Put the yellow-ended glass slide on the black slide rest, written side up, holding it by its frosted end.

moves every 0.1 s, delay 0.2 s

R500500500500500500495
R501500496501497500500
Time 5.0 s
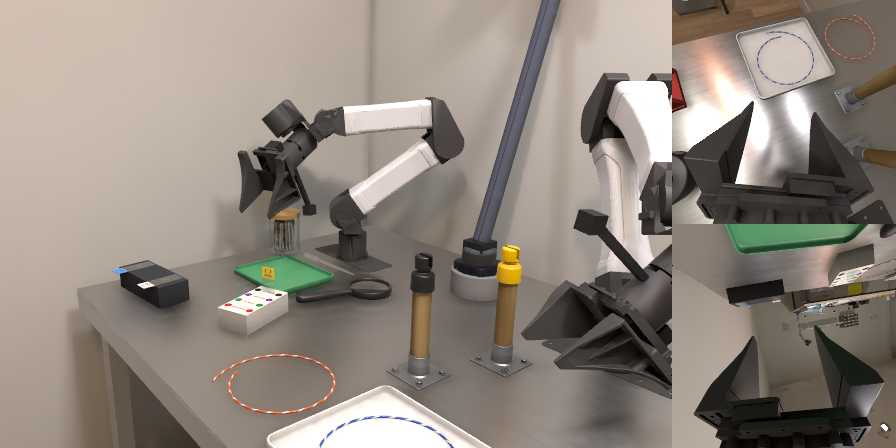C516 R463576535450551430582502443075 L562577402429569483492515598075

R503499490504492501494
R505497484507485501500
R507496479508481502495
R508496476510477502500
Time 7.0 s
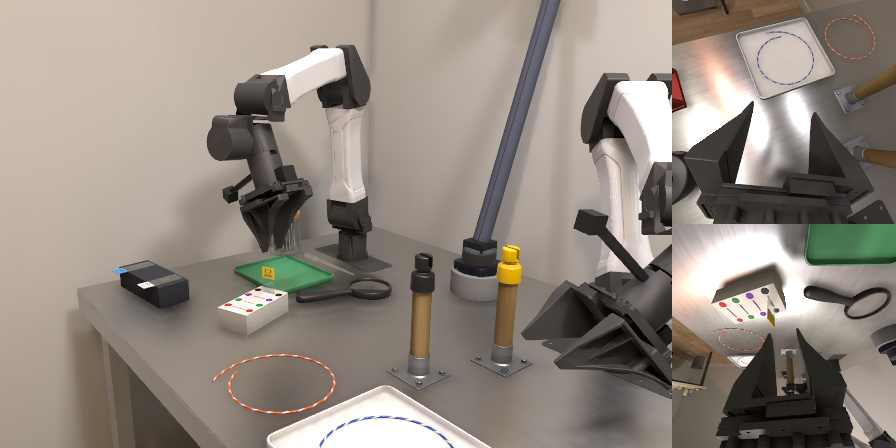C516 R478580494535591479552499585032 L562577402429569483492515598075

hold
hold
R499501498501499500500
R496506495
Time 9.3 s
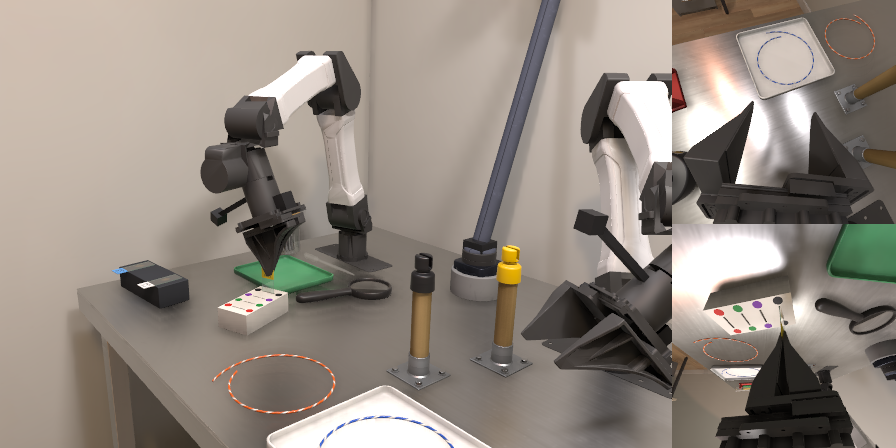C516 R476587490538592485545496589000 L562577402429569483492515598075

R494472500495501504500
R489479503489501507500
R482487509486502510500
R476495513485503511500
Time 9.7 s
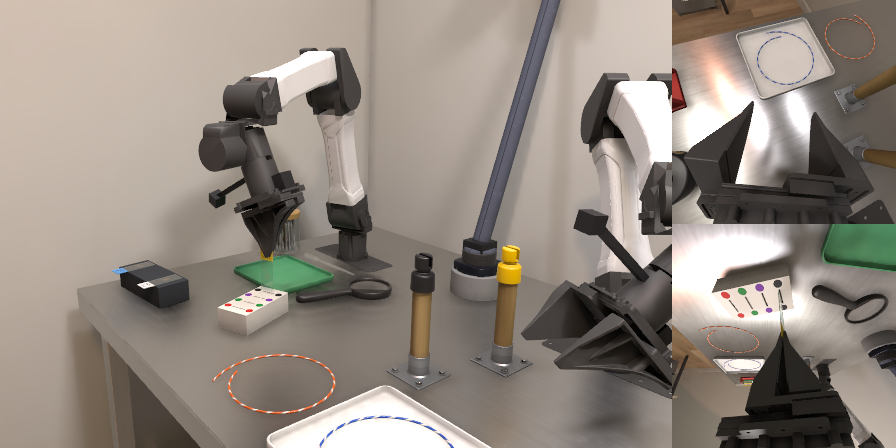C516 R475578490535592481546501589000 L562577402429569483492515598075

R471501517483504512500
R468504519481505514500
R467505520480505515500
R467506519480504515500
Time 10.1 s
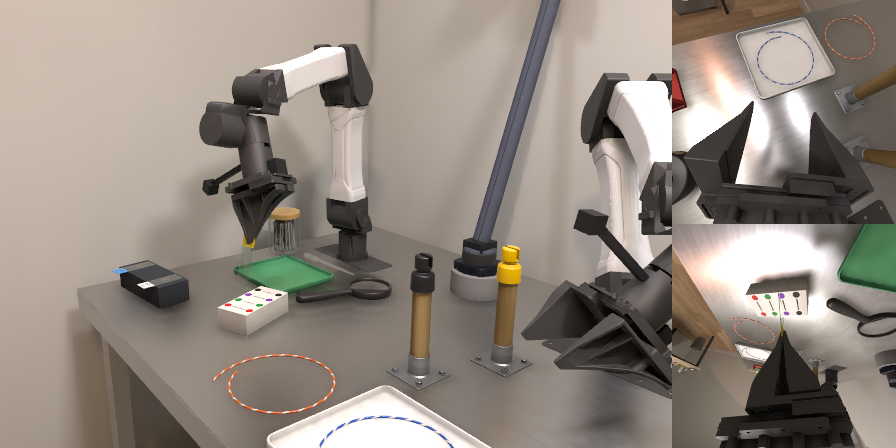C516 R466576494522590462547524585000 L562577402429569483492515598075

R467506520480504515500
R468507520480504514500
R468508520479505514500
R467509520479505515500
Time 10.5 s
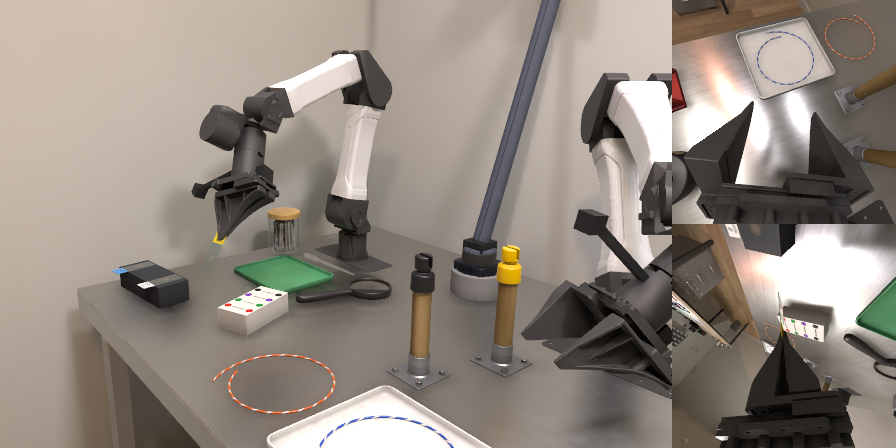C516 R451579503497576435544559568000 L562577402429569483492515598075

R468511521480504515500
R469512520480504515500
R473513518481504513500
R478513516483503511500
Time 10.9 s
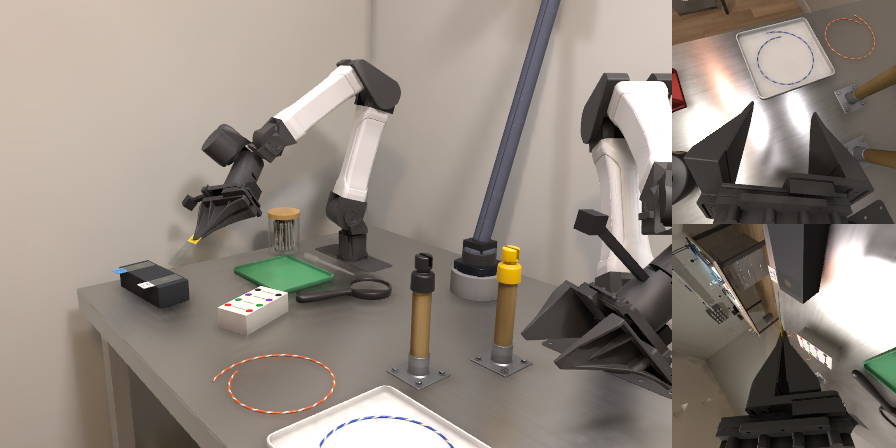C516 R437583510478552418533583544000 L562577402429569483492515598075

R483509513487502509500
R487507509491501507500
R494503505495501504500
R498502502
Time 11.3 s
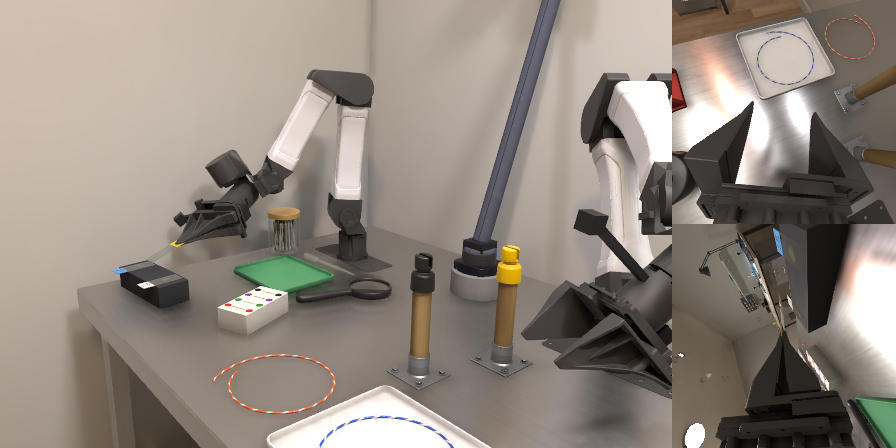C516 R427587516468530410521595525000 L562577402429569483492515598075

hold
hold
R498505493501500500500
R495509488502501500500
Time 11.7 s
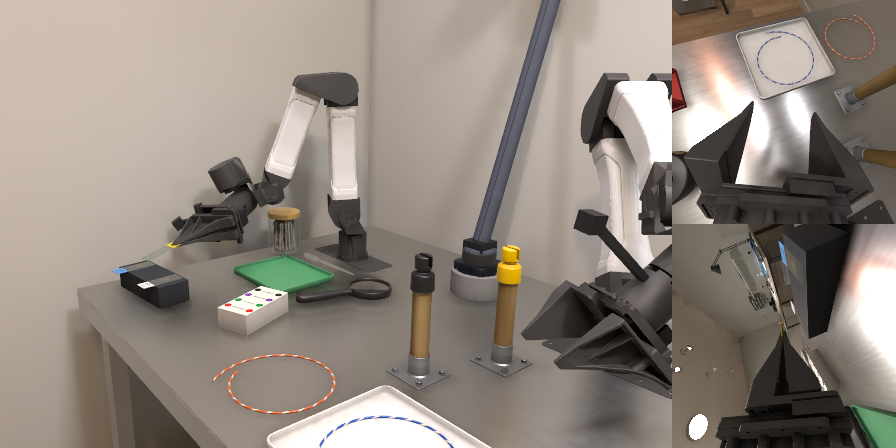C516 R426587517467527410519596522000 L562577402429569483492515598075

R495512489502502500500
R497510494501501500500
R499508498
R500507500
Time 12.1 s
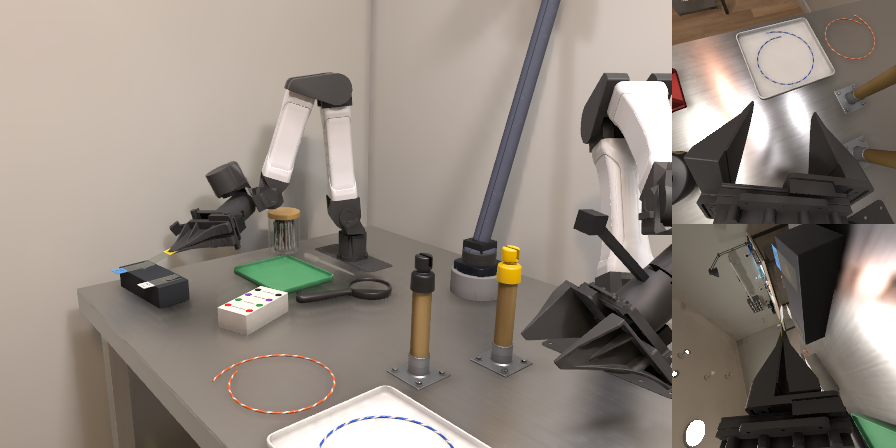C516 R425591513466530411519595524000 L562577402429569483492515598075

R500505500
R501503499500500500512
hold
hold
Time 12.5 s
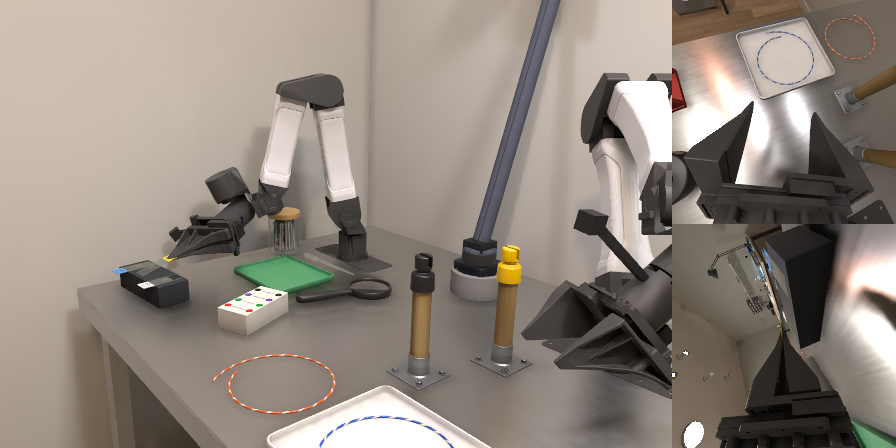C516 R425593513465530411519595524000 L562577402429569483492515598075

hold
R501502500500500500517
R500503500
R500504499500500500513
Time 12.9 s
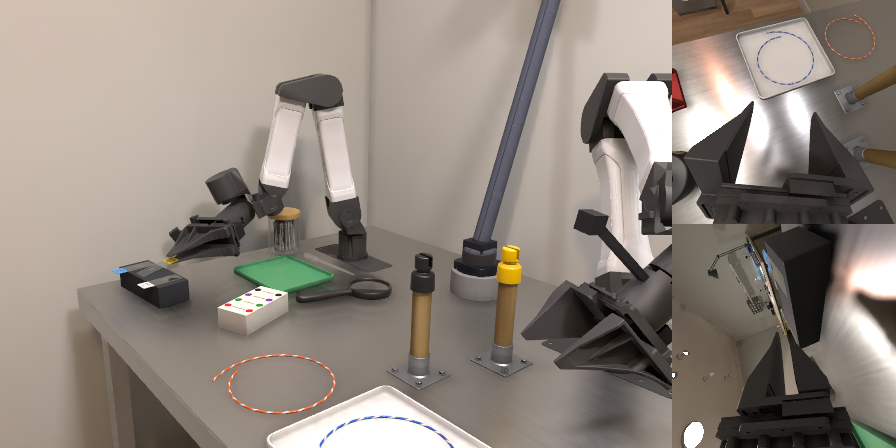C516 R425593514465529411519595524023 L562577402429569483492515598075

R500504498
R499503499
R499502499
hold
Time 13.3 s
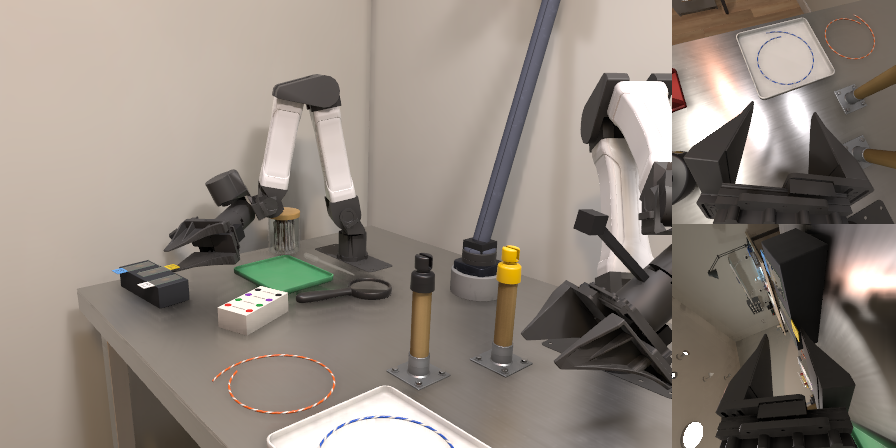C516 R425595513465529411519595524042 L562577402429569483492515598075

hold
hold
R504499503501500498500
R508498507502500496500
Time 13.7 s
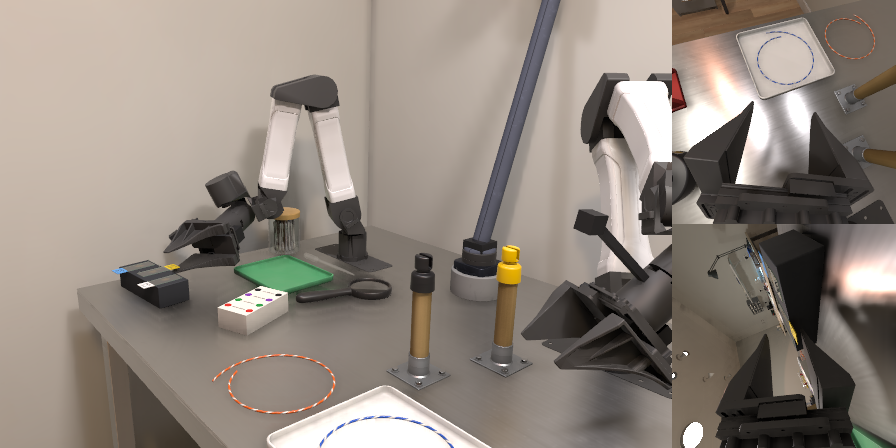C516 R425595513465529411519595524042 L562577402429569483492515598075

R513494512503499494500
R516490516505500492500
R515481515506500490500
R512471510506499490500
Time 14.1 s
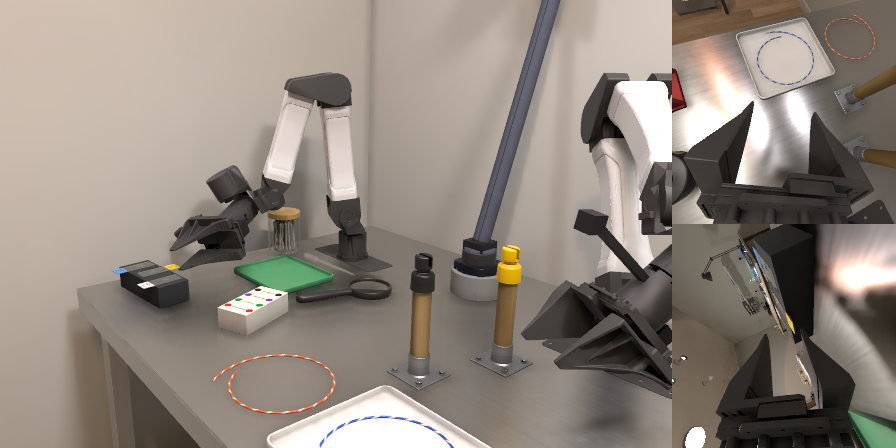C516 R429593518468536412527592528042 L562577402429569483492515598075

R507468505505499491500
R504472501504500493500
R503484501
hold
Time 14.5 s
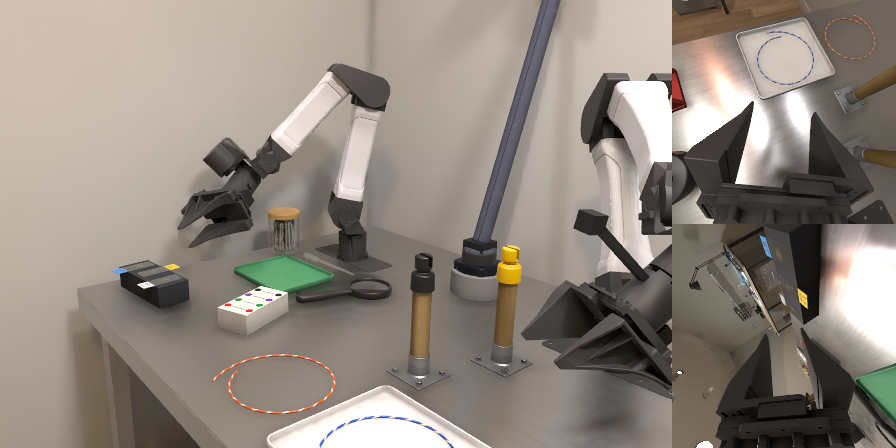C516 R432582520473545415537586534042 L562577402429569483492515598075

R501498500
hold
hold
hold
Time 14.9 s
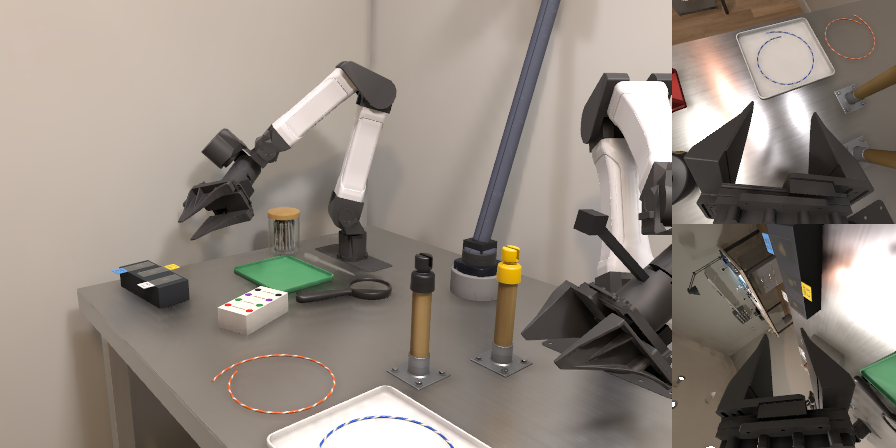C516 R433581520473547416539585535042 L562577402429569483492515598075

R499497500
hold
hold
hold
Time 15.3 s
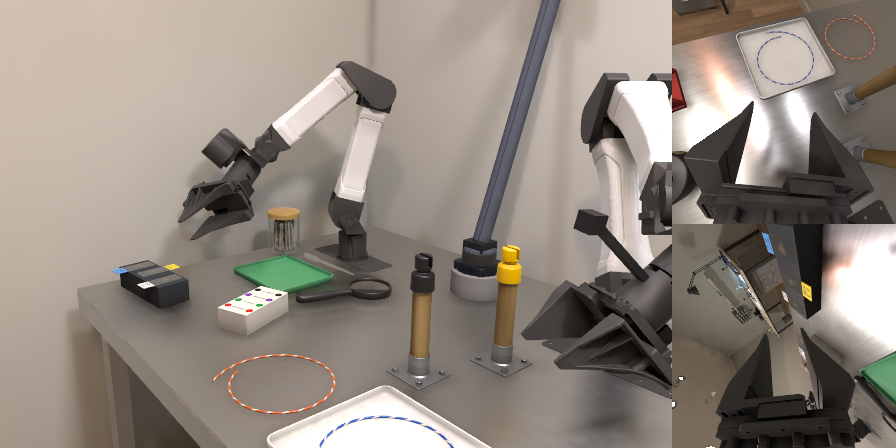C516 R432581521473547416539585535042 L562577402429569483492515598075

hold
hold
hold
hold
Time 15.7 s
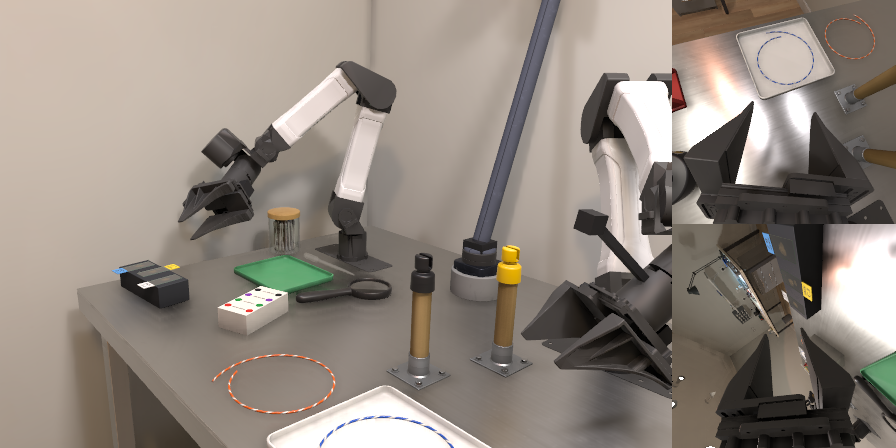C516 R433581520473547416539585535042 L562577402429569483492515598075

done
